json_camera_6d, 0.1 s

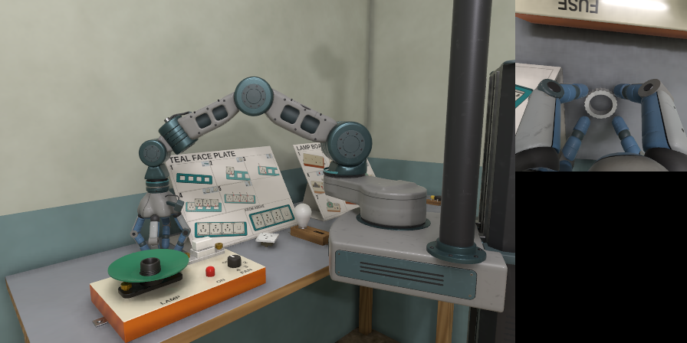R -258 208 959, 2 99 15, -100 2 -1, 62, tips 0 -41 158, 40 0 157, 0 40 158, -40 0 157. Base. Camera 374, -2 -99 -15
{"arm": {"position": [-0.258, 0.208, 0.959], "rotation": [0.018, 0.155, -0.988, -1.000, 0.022, -0.015], "gripper": 0.062, "thumb": [0.000, -0.041, 0.158], "index": [0.040, 0.000, 0.157], "middle": [0.000, 0.040, 0.158], "ring": [-0.040, 0.000, 0.157]}, "base": [0.000, 0.000, 0.000]}

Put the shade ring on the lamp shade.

{"arm": {"position": [-0.258, 0.216, 0.960], "rotation": [0.018, 0.154, -0.988, -1.000, 0.020, -0.015], "gripper": 0.062, "thumb": [0.000, -0.041, 0.157], "index": [0.040, 0.000, 0.157], "middle": [0.000, 0.040, 0.157], "ring": [-0.040, 0.000, 0.157]}, "base": [0.000, 0.000, 0.000]}
